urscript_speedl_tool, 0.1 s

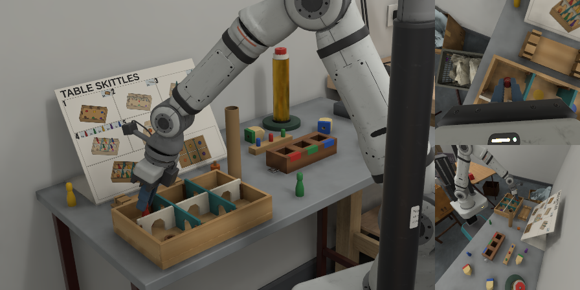R -188 566 1081, -36 92 17, 42 0 91, 14. Camera 641, -2 38 93, 100 5 0

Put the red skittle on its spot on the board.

speedl(in_tool([0.000, 0.000, 0.000, 0.03, 0.00, 0.02]), a=5)
rq_move(254)
